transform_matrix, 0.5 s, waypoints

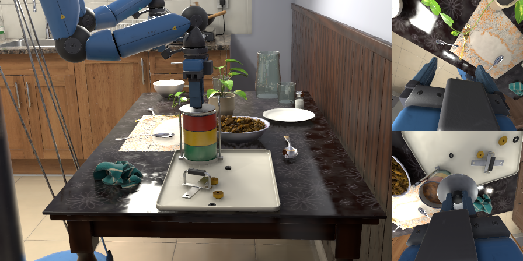R 460 -279 205, 0 0 -100, -54 -84 0, 25. L 514 344 281, 0 0 -100, 0 -100 0, 94. Base. Camera 45 -1526 525, 30 91 -29, 95 -32 -3
right matrix: 0.844 -0.537 0.005 0.460 -0.537 -0.844 0.000 -0.279 0.004 -0.003 -1.000 0.205; gripper: 0.025
left matrix: 1.000 0.000 0.000 0.514 0.000 -1.000 0.000 0.344 0.000 0.000 -1.000 0.281; gripper: 0.094
base: 0.000 0.000 0.000

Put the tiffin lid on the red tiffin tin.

right matrix: 0.848 -0.530 0.003 0.472 -0.530 -0.848 -0.001 -0.253 0.003 -0.001 -1.000 0.204; gripper: 0.000
left matrix: 1.000 0.000 -0.001 0.515 0.000 -1.000 -0.001 0.343 -0.001 0.001 -1.000 0.281
base: -0.001 0.000 0.000
